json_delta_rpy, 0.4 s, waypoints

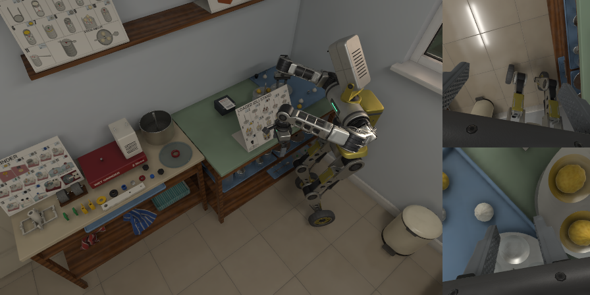R 242 -507 916, 3 27 -96, 100 -7 1, 43. L 490 231 1166, 0 0 -100, 0 -100 0, 110. Base. Camera 839 1038 2154, -6 -64 -76, -99 12 -3

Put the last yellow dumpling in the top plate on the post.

{"right": {"position": {"x": -115.8, "y": 102.0, "z": -47.4}, "rotation": {"roll": -0.1, "pitch": 0.3, "yaw": 23.2}, "grip": 0.40}, "left": {"position": {"x": 0.1, "y": -0.2, "z": -0.1}}, "base": {"forward": -0.3, "left": 0.0, "turn_left": 0.0}}
